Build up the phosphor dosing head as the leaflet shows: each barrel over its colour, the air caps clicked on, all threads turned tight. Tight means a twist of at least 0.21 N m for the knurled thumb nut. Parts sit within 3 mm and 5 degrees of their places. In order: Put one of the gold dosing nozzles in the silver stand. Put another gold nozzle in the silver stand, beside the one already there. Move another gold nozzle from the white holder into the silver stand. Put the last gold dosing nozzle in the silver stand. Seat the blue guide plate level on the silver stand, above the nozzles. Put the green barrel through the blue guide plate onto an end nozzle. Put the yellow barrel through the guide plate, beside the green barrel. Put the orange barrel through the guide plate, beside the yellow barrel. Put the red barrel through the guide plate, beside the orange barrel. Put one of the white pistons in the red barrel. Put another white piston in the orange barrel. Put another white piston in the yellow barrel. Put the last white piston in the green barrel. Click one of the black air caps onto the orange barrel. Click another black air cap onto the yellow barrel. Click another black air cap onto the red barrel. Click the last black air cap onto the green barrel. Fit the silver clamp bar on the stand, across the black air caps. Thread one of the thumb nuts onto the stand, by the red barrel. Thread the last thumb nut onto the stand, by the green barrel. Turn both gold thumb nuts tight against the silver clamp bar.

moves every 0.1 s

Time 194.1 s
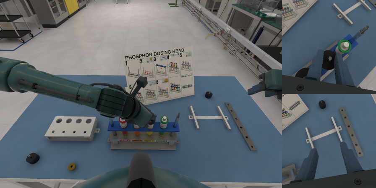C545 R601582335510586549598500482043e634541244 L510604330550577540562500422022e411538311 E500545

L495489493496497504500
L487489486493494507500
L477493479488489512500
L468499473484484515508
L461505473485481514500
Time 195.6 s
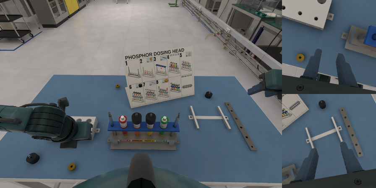C545 R601582335509586549598500482043e634541244 L445618313497595532599500510030e377539283 E500545

Re500500501 L445520497500477500500e475515454
L444520497501477500500e479513452
L444520496501476501500
L444519496501476501500
L445519497500477501500
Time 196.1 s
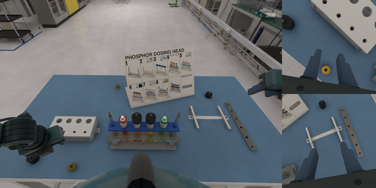C545 R601582335509586549598500482043e634541244 L415629312484594528586500551030e367544260 E500545

L445520496500477501500
L446520496501477501500
L449518496501479500500
L455515496500481500500
L467511497500486500500
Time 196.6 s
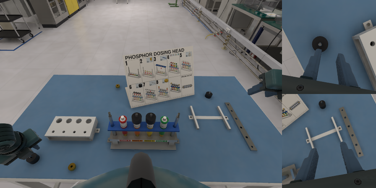C545 R601582335509586549598500482043e634541244 L388638310473594520559500581030e365545249 E500545

L479507499500491501500
L490504499
L497501500
L500500500500500500500
hold
L501501500
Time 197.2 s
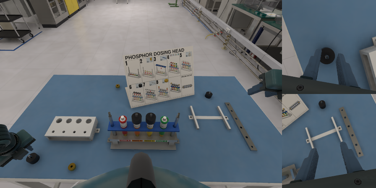C545 R601582335510586549598500482043e634541244 L382640309471594518552500585030e365545248 E500545

L501504499
L501509498
L500515499
L500518500
L500515500
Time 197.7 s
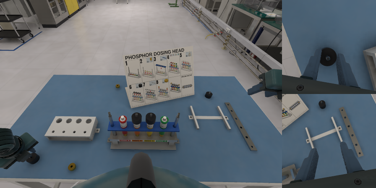C545 R601582335510586549598500482043e634541244 L382646309471594518553500585030e365546252 E500545

L500511499
hold
L500504499
L500504499500499499470
hold
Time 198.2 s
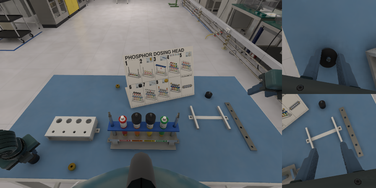C545 R601582335509586550598500482043e634541244 L382648309470594518552500585029e365546253 E500545

hold
hold
hold
hold
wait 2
L499501499
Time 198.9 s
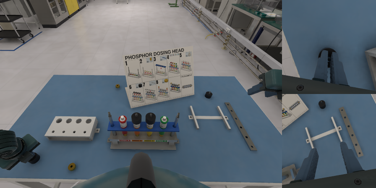C545 R601582335509586549598500482043e634541244 L382648309471594518552500585007e365546253 E500545

L501496499499501500500
L506487500499502500500
L514478502500504500500
L526473504500508500500
L537471506500511500500
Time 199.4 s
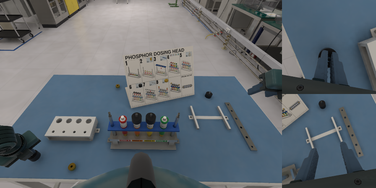C545 R601582335510586549598500482043e634541244 L386641309472594519556500583007e365545251 E500545

L545471507500513500500
L549471508500515500500
L550471508500515500500
L550471508500515500500
L551471508500515500500
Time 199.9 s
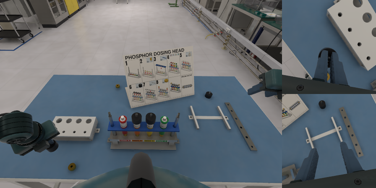C545 R601582335510586549598500482043e634541244 L414624313478594526577500564007e367545261 E500545

L551472508500515500500
L550471508500515500500
L550471507500515500500
L551471507500515500500
L551471507500515500500
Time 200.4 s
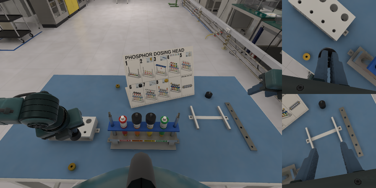C545 R601582335510586549598500482043e634541244 L441609317486594532591500540007e377542282 E500545

L550471508500515500500e532483541
L550472508500515500500
L551475508500516499500
L550481507500515499500
L546491506500514500500
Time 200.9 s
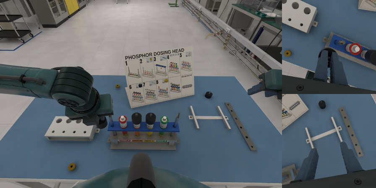C545 R601582335510586549598500482043e634541244 L468595321495594534599500514007e395535302 E500545

L541500506500512500500
L530506505500509499500
L519508503500506499500
L509506501
L503502500500501500500
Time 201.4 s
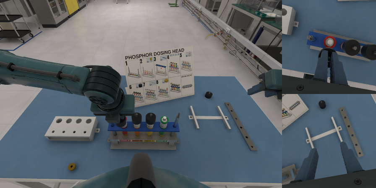C545 R601582335510586549598500482043e634541244 L482597323500594534600500499007e407536309 E500545

L500500500
hold
L499500501
L500500507
L500501514
L500504518
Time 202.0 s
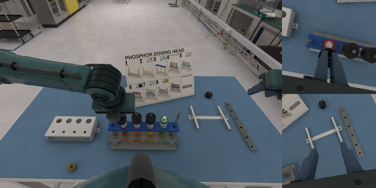C545 R601582335510586549598500482043e634541244 L482597326500594534600500499007e407536309 E500545

L499507518
L499509511501500500500
L500508504
L500505500
L500502500
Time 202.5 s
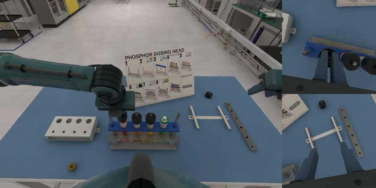C545 R601582335510586549598500482043e634541244 L482601331501594534600500499007e407538309 E500545

hold
hold
hold
L501502500e502496501
L501505500e503500501
L500507500e500503500
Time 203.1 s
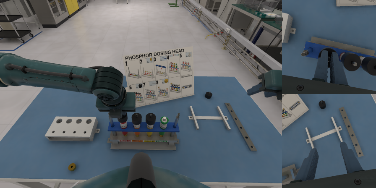C545 R601582335510586549598500482043e634541244 L482602331500594535600500499007e407538310 E500545

Re500501500 L500508500
L500505500
hold
L500502500
hold
hold
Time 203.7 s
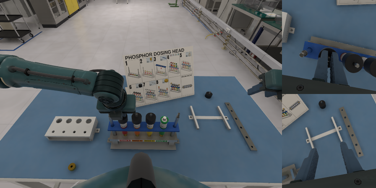C545 R601582335509586549598500482043e634541244 L482605331500594535600500499007e408538310 E500545

L500504500
L500507500
L499510500
L499512500
L499513500
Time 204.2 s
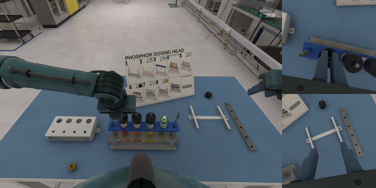C545 R601582335510586550598500482043e634541244 L482605331501593536600500499007e408539310 E500545

hold
hold
L499508500
L499504500
L499499500
L499495500
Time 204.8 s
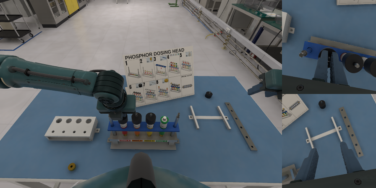C545 R601582335510586549598500482043e634541244 L482604330501594535600500499007e408539310 E500545

hold
L500497500
hold
hold
L500502500
L500505500500500500515
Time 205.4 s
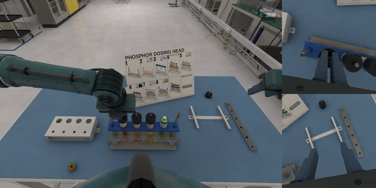C545 R601582335510586549598500482043e634541244 L482604331500594535600500499007e408538310 E500545

hold
hold
hold
R500501501500500500486 L500500500
R499505506 L500496500
R497511513500501500500 L500490500
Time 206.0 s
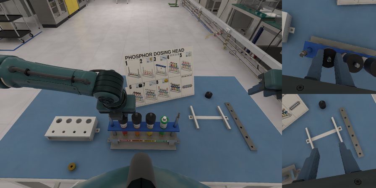C545 R601583336510586550598500482034e634541245 L482604331500594534600500499022e408538310 E500545

R495520523500502501500 L499482501
R494527533500503500500 L496477501
R493533540500504500500e490513542 L487477501501499500500
R492536544500504500500e487514543 L475480502502498500522
R491536545500504500500e483516544 L461486503502497500500
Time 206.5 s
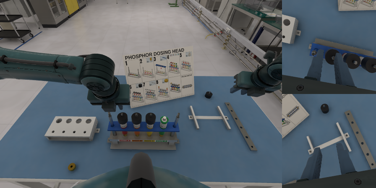C545 R597598354512587548597500476029e630547263 L476594331500593536600500500024e402533306 E500545

R491537545500504500500e480516543 L450490504503497500500
R491537546501504500500 L444492504504497500500
R491536546501504500500 L442492505504497501500
R491537546500503500500 L441492504503496501500
R492537546501503500500 L441492505503496501500
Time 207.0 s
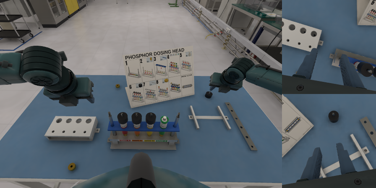C545 R593617378515587547595500470029e617556285 L447588334497591541600500506044e378534284 E500545

R492535542501504500500 L442492505504496501500
R493531537 L442491505504496501500
R494522528501502500500 L441491504504496500500
R497514518501502500500 L442492504503496500500
R499506509 L446492504503497501500
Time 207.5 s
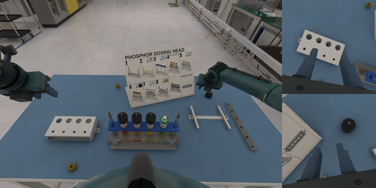C545 R590631395517587547594500465029e600564299 L417584336494588547599500513044e366538257 E500545

L452493504503497501500
L464495503
R500500500 L477497502501498500500
L489498501
hold
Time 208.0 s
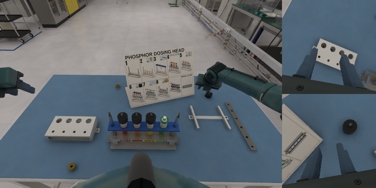C545 R590632396517587547594500465029e599564300 L400582338492587549599499516044e365540247 E500545

hold
hold
B501498500
B505492499
B511483497
B515475496
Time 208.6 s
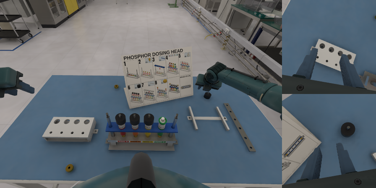C545 R590631396517586547594500465029e599564300 L400582338492587549599499516044e365540247 E500545

L502500502500500501500 B517472496
B517473497
B514477497
B509485498
hold
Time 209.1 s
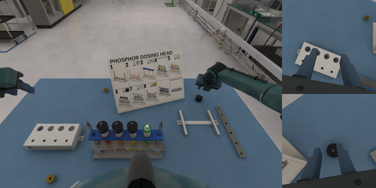C545 R590632395517587547594501465029e598564299 L400581338492587549599500516044e364540247 E500545

hold
R498499499 B500500500
R499504500
R501510500
R499512500
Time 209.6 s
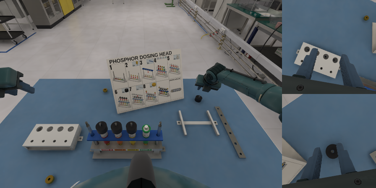C545 R590634395517587547594501465029e598565299 L400581338492587549599500516044e364540247 E500545

R497511500
R498511500500500499500
R499510499
R499506500
R500502500
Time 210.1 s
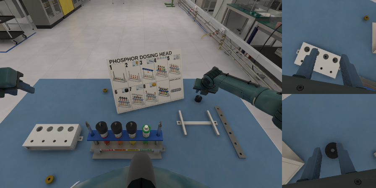C545 R589639395518587547594500465029e595568300 L400582338492587549599500516044e364540247 E500545

hold
hold
R503504501
R504509501
R503515501
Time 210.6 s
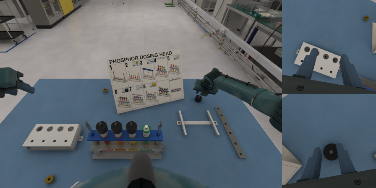C545 R590641396518587547594500465029e595568300 L400582338492587549599500516044e365540247 E500545

R502518501
R501516500
R500512500
R499506500
hold
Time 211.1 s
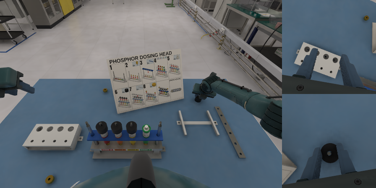C545 R590647396518586547594500465030e591572301 L400582338492587549599500516044e365540247 E500545

hold
R501502500500500500470
hold
hold
hold
R500502499
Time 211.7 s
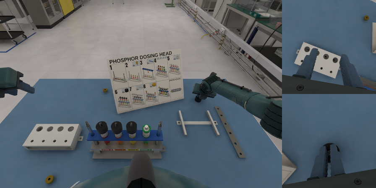C545 R591647396518586547594500465007e591572301 L400582338492587549599500516044e365540247 E500545

hold
hold
hold
R500498499
R499494499
R493486500500499501500
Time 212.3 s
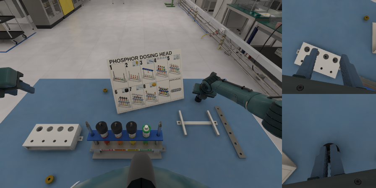C545 R590646396518586547594500465007e592571301 L400582338492587549599500516044e364540247 E500545

R483480500500496502500
R470477499500493503500
R460477497499491504500
R452477494499490505500
R449476492499488505500
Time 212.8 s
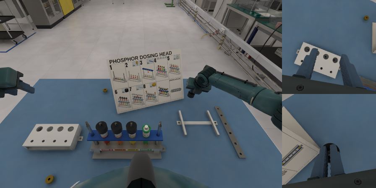C545 R573635394507587548597505477007e596567300 L400582338492587549599500516044e365540247 E500545

R449475488500487504500e504490502
R449475485500487504500e503489503
R451474481499487504500
R452474479499486503500
R455473476500486502500
